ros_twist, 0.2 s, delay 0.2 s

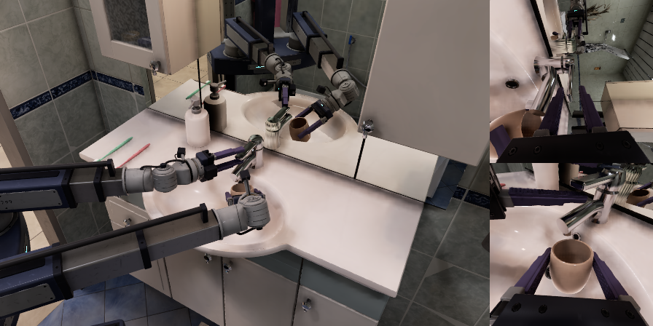R 755 123 -8, 7 85 -53, 100 -8 0, 74. L 762 178 96, 95 31 -9, 9 3 100, 30. Camera 537 -703 804, 21 75 -63, 97 -26 1

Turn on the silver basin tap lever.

right_twist: {linear: {x: -0.014, y: 0.046, z: -0.010}, angular: {x: -0.02, y: -0.01, z: 0.08}}
right_gripper: {position: 0.065}
left_twist: {linear: {x: 0.005, y: 0.003, z: -0.001}, angular: {x: 0.00, y: 0.00, z: 0.00}}
left_gripper: {position: 0.030}
